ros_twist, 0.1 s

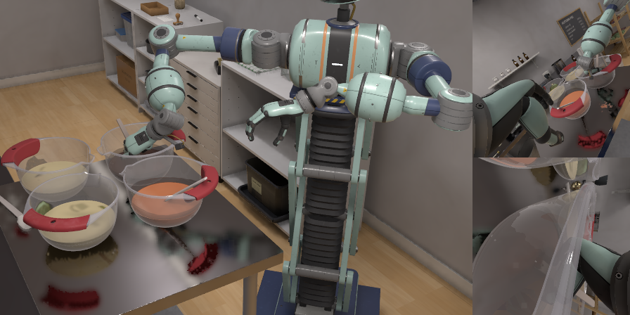R 260 -615 72, -63 -39 -67, 66 -73 -19, 17, tips 17 24 107, 17 69 108, 6 43 73, -10 40 65. L 429 -161 270, 11 -32 -94, -29 90 -34, 59, tips 15 -10 124, 21 -84 126, 4 -84 125, -13 -84 122. Camera 1859 98 988, -86 -20 -47, -23 97 1

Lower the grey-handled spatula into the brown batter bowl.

right_twist: {linear: {x: -0.003, y: -0.004, z: 0.100}, angular: {x: 0.00, y: 0.00, z: 0.00}}
right_gripper: {position: 0.017}
right_thumb: {thumb_x: 0.000, thumb_y: 0.000, thumb_z: 0.000}
right_index: {index_x: 0.000, index_y: 0.000, index_z: 0.000}
right_middle: {middle_x: 0.000, middle_y: 0.000, middle_z: 0.000}
right_ring: {ring_x: 0.000, ring_y: 0.000, ring_z: 0.000}
left_twist: {linear: {x: 0.000, y: 0.000, z: 0.000}, angular: {x: 0.00, y: 0.00, z: 0.00}}
left_gripper: {position: 0.059}
left_thumb: {thumb_x: 0.000, thumb_y: 0.000, thumb_z: 0.000}
left_index: {index_x: 0.000, index_y: 0.000, index_z: 0.000}
left_middle: {middle_x: 0.000, middle_y: 0.000, middle_z: 0.000}
left_ring: {ring_x: 0.000, ring_y: 0.000, ring_z: 0.000}
